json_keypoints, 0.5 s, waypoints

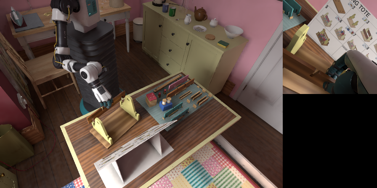R 500 -413 159, 2 0 -100, 98 -21 2, 3, tips 14 37 124, 21 55 126, 3 56 125, -10 40 66, -22 39 59. Base. Camera 996 -862 966, -34 58 -74, 85 53 3
{"arm": {"points": [498.0, -413.6, 279.3, 488.8, -410.7, 159.2, 511.6, -415.6, 159.6], "thumb": [14.1, 36.9, 124.4], "index": [20.6, 54.6, 125.9], "middle": [3.3, 55.7, 124.6], "ring": [-9.7, 40.0, 65.6], "little": [-21.5, 39.1, 59.5]}, "base": [0.0, 0.0, 0.000]}

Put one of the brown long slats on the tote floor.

{"arm": {"points": [495.4, -411.9, 237.8, 490.1, -409.8, 117.5, 509.6, -414.0, 118.3], "thumb": [14.3, 51.0, 119.4], "index": [20.2, 46.4, 123.2], "middle": [3.9, 51.3, 122.7], "little": [-21.1, 39.2, 59.5]}}
